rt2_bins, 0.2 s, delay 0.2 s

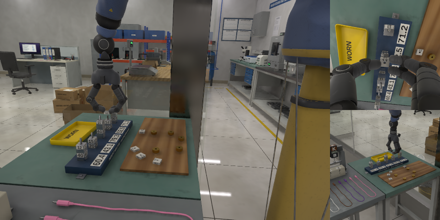R -184 -968 104, 0 0 -100, 12 99 0, 16, tips 0 -21 159, 15 18 160, -15 18 160. Base. Camera 629 -837 373, -94 12 -31, 12 99 3

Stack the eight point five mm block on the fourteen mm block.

0 128 128 128 128 128 128 252 128 128 128 128 128 128 128 128 128 128 128 128
